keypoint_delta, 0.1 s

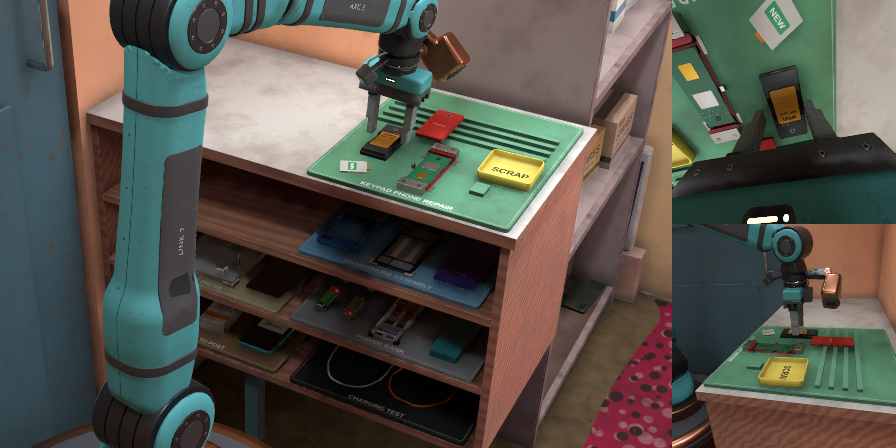R 122 880 1710, -6 100 3, -88 -7 47, 54. Camera 1738, 2 53 85, 100 -4 0

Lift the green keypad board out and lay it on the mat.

R517488465504499496504502496
